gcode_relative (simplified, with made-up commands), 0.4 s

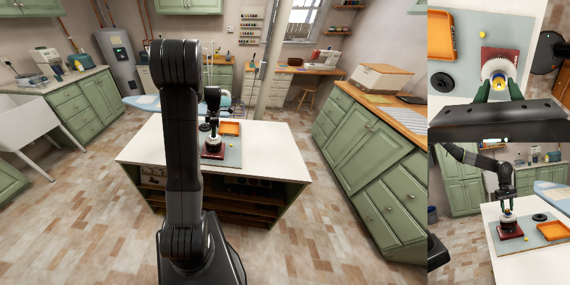R 512 -251 166, 0 0 -100, -95 30 0, 39. Camera -90 -30 669, 70 -26 -67, -35 -94 0

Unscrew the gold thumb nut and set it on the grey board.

G91 G1 X0.2 Y0.2 Z-0.2 A0.0 B0.0 C-47.8 S38.9
